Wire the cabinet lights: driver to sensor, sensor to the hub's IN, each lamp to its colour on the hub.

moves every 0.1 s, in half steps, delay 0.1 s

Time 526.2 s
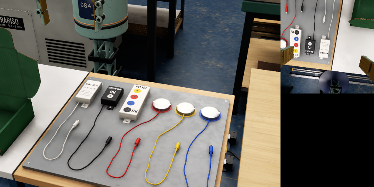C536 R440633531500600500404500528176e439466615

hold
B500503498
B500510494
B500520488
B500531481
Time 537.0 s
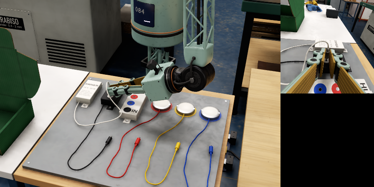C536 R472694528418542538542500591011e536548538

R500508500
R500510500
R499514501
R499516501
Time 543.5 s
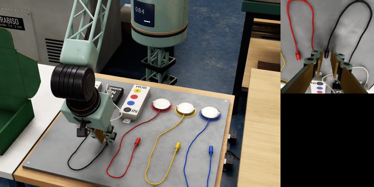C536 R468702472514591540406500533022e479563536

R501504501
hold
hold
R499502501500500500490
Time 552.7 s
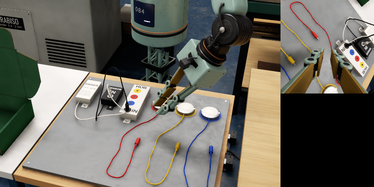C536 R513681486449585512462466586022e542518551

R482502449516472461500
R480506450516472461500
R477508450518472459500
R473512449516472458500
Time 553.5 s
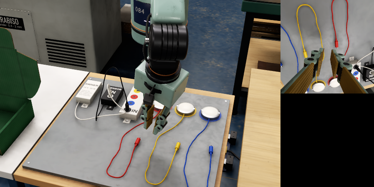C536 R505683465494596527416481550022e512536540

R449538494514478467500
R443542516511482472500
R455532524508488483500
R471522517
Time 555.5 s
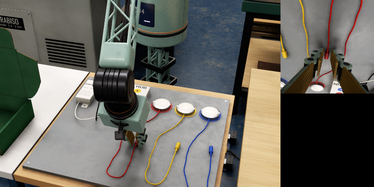C536 R492703471513591540405500531022e494561534

R499504501500500500490
R501504501500500500490
R501504501500500500484
R501502501
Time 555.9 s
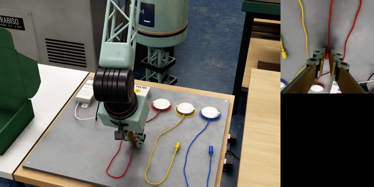C536 R492703471513591540405500531012e494560534

hold
R501498501
R500488503
R502470507499502504500
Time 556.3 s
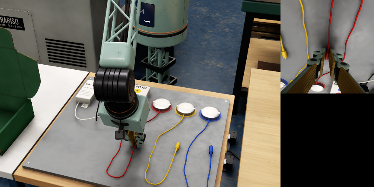C536 R492703471513591540405500531011e494560534

R502444515495508512500
R503430524491516522500
R502432531488524532500
R505444534487530539500
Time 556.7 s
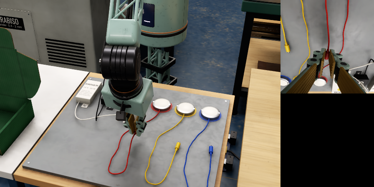C536 R492691475507594534409492540011e496544538

R508454539485532540500
R509458543485532543500
R511462545485532543500
R512470543487530542500
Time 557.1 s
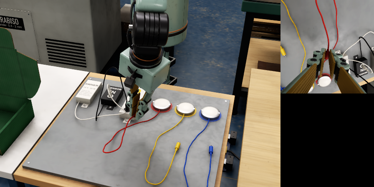C536 R493683483489597523424477560011e507520548

R512478546488530540500
R512482546487530539500
R514488547487530539500
R514490547488530540500
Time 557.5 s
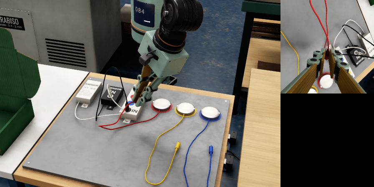C536 R496677494464592516451467581011e520509554

R514494550487532542500
R516498552485532543500
R516500554484534545500
R516504557484538548500
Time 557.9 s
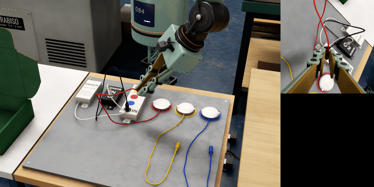C536 R499676505443581517482468593011e534509556

R516506560483540552500
R513514560483542555500
R505522558483542555500
R488538549483540552500
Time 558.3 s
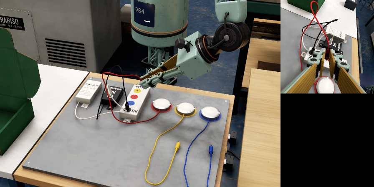C536 R502678518424560526520483597011e550521552

R472554540484534545500
R467558527492520527500
R471552517498508511500
R484536509
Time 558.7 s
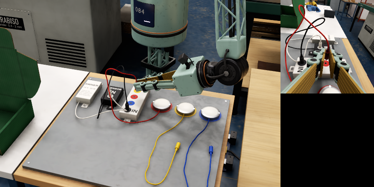C536 R496688525418542538542499591011e554544542

R493520505
R499508501
hold
hold
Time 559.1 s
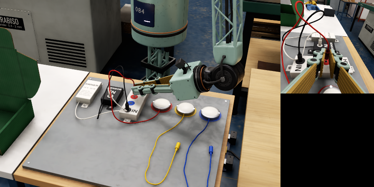C536 R495692526417542538541500591011e553549541

hold
hold
R501502501
R501506501
R500508500
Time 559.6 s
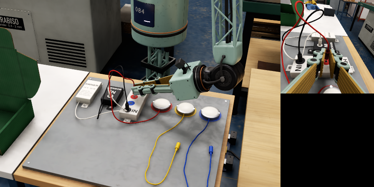C536 R495692526418542538542500591011e553548541

R500510500
R500510500
R500510500
R500510500
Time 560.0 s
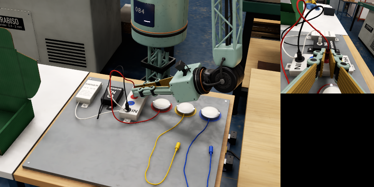C536 R495694526417542538542500591011e553550540

R500514500
R499516501
R499516501
R499520501
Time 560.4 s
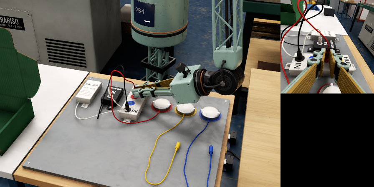C536 R495695526417541538542500591011e553552540

R499522501498500496500
hold
hold
R499506501
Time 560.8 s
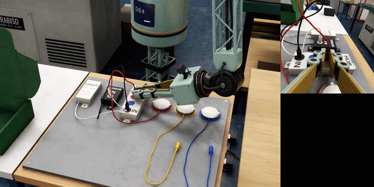C536 R495696526417540538541500591011e554554539

R500500500
R500498500
hold
hold
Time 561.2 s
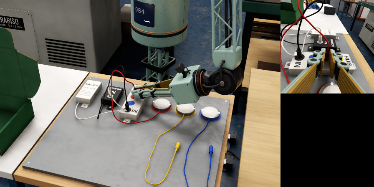C536 R495696526417542537541500591011e553552540

R503498500500500500511
hold
hold
R500500500
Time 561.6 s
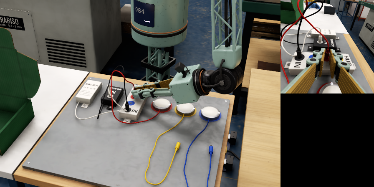C536 R495696527418543537541500591019e553551540

R501498499
R507496495
R519486490
R533474484
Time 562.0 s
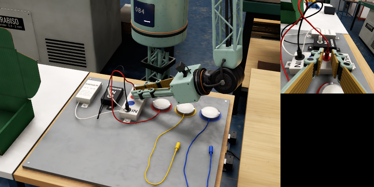C536 R496695526418543537541500591023e553551540

R548458479503496497500
R558444474505490488500
R558434471511480475500
R550432465515470462500
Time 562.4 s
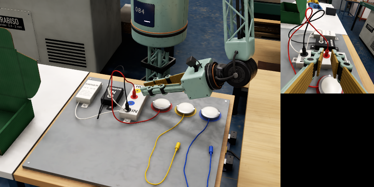C536 R504689523418544536539498592023e559544544

R543440455519466455500
R534452444520464451500
R525466434521462449500
R517474427521464449500
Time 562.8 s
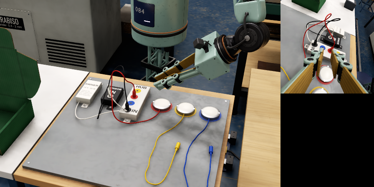C536 R515674512427565523509476597023e557520554

R513482423518464449500
R509490424516466452500
R505492429516468455500
R503496428516468455500
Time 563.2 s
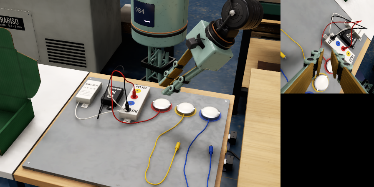C536 R519669497448583518473464589023e545510557

R500498428515468457500
R502502429515468457500
R503510428516468455500
R500516428516468455500
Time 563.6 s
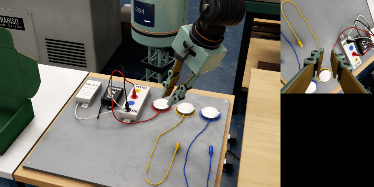C536 R520668482470593520442466574023e533512553

R500522428514468454500
R503532430514468454500
R505546443515470457500
R505558459512474463500
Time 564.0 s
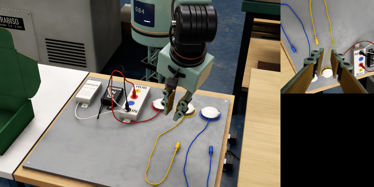C536 R521672467495596529417479552023e521530543

R504564469511476467500
R505570483508482473500
R507576495505488480500
R505560507
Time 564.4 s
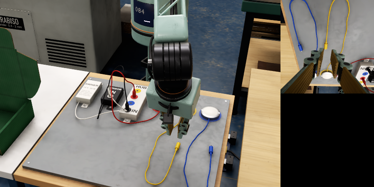C536 R522684459510592539406496535023e514556534

R502538507500500497500
hold
hold
R500502500499500499500
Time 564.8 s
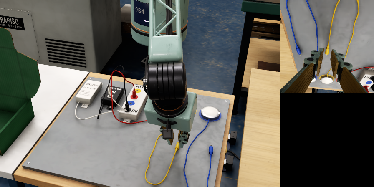C536 R523693460513590540405499532023e513563532

R500502500
hold
R500502500
R500514506
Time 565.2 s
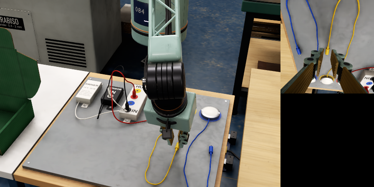C536 R523693461514591540405500532023e513563532

R502530513
R505538518
R507540519
R505532515
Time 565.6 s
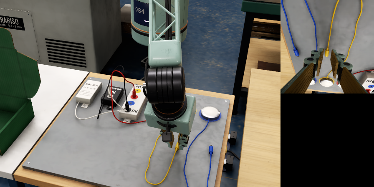C536 R524698463514591540405500532023e513564532

R502522510
R500510503
hold
hold
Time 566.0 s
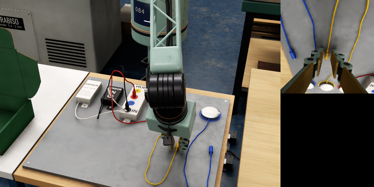C536 R525703465514591540405500532023e513564532

R501502501500500500490
R501502501500500500490
R500502500500500500490
R500500500500500500486
hold
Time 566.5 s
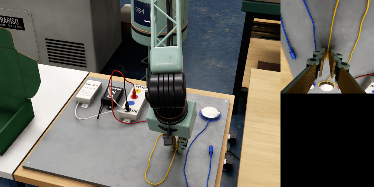C536 R525703465514591540405500532013e513564532

hold
hold
hold
R499496501
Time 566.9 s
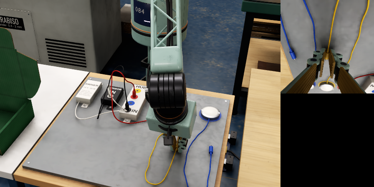C536 R525703465514591540405500532011e513564532

R497488503
R495470509500502503500
R492448517499506507500
R490436526495512514500
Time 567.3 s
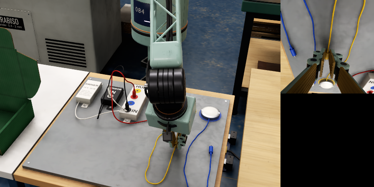C536 R524699467513591539406499534011e513561533

R486438536491520525500
R484444542492524533500
R483448549491530540500
R483454558488534546500
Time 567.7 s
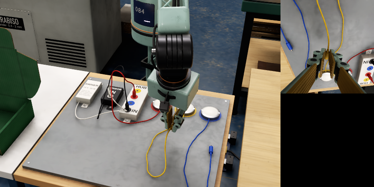C536 R520686475502595531414486549011e516537540

R482462562487536547500
R482470562487534547500
R482476562490534547500
R485480562490536547500
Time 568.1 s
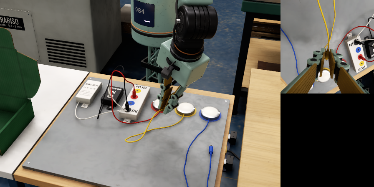C536 R516679488479595523438469572011e525516550

R485486562490536547500
R485492565488536549500
R485494565488538549500
R485496565488538549500
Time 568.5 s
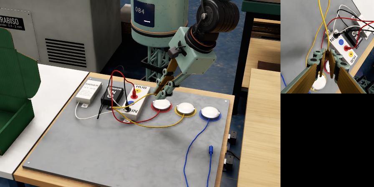C536 R513676502455587522472463589011e536510555

R484498566489540552500
R484502569487542553500
R485506567486542555500
R482510568486542555500
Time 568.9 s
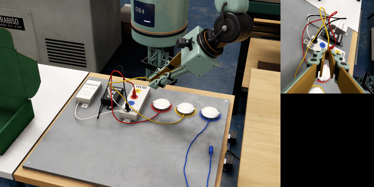C536 R509676516435570529512472595011e547516554

R478516566487544556500
R471528562489542552500
R463548553490532542500
R461560543493522529500
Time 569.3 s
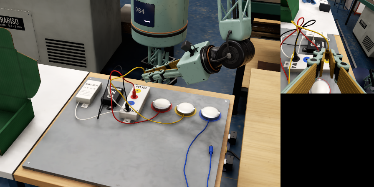C536 R503680530425549544547493588011e553532547

R469556529498510514500
R478542515
R490524508499500499500
R497512503
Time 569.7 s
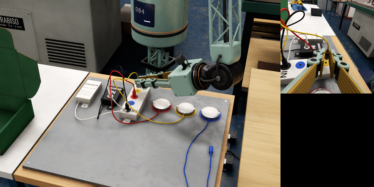C536 R497691535423541549554499584011e551548541

hold
hold
hold
R497504500
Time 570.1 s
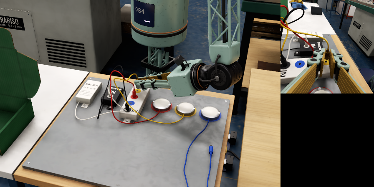C536 R497692535424542549554500584011e551548540

R497508500
R499510501
R500510500
R500510500
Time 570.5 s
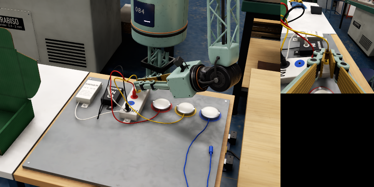C536 R497693535424542549554500584011e550549540

R500508500
hold
hold
R500506500
R500510500
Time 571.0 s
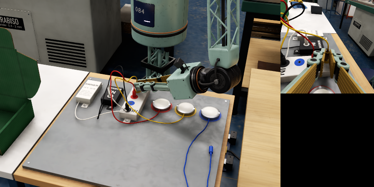C536 R497694535423542549554500584011e551550540

R499512501
R499514501
R499516501
R497518500
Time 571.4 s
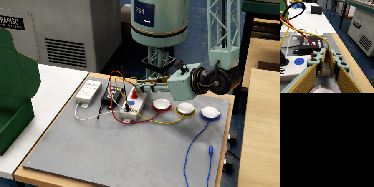C536 R497695535423541549554500584011e551552539

R497518500
R497518500
hold
hold
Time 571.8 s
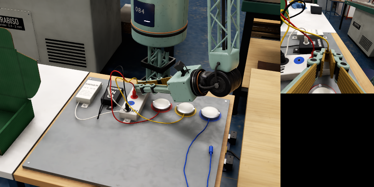C536 R497696535423540549554500584011e551554539

R499508501
R499500501
R500498500
hold
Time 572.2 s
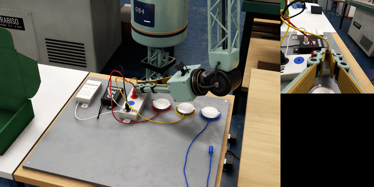C536 R497696535423542549553500584011e551552539

hold
R500498500500500500511
hold
hold
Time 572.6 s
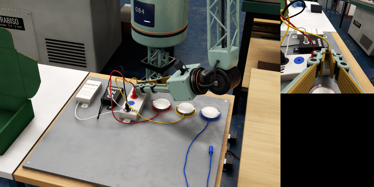C536 R497696535424543549554500584011e551551539

hold
R503498497
R508496494
R522484487
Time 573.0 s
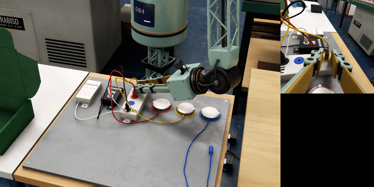C536 R497696535424543549554500584023e551551539

R537470480
R551452473501496496500
R559438473505488488500
R562430470512478478500
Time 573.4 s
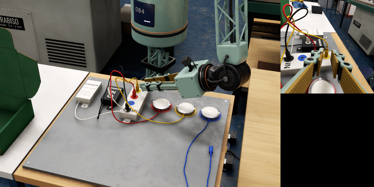C536 R505690531424544548552499585023e555547542

R560434460515470468500
R554448446518464459500
R549460436519462455500
R544472430520460454500
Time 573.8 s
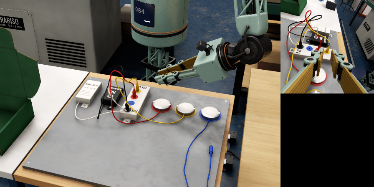C536 R518676523425556536530480593023e561528551

R541480424521458452500
R537484420521458452500
R534488417519460452500
R531492418517460451500
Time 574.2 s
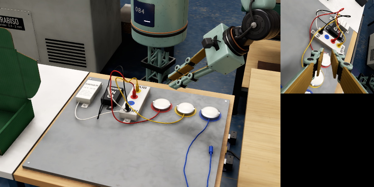C536 R527670507438574526491460591023e557517556

R530494419517458451500
R528498418517460454500
R527502419516462455500
R525506418516462455500
